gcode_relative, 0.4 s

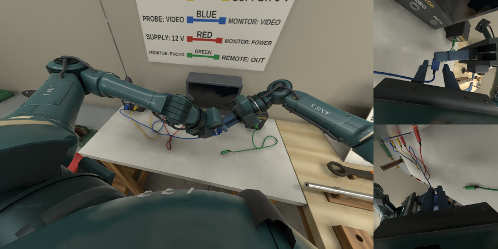R 449 65 957, -43 65 -62, 16 -62 -77, 11. L 420 65 959, 56 -47 -69, 17 -74 65, 37. Base. Head 26 46. Camera 102 36 1296, 62 31 -72, 44 -90 0

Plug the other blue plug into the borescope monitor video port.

T1 G91 G1 X0.0 Y0.0 Z0.0 A0.0 B0.0 C0.0 S0.0
T2 G91 G1 X0.0 Y0.0 Z0.0 A-0.1 B0.2 C0.0 S0.0
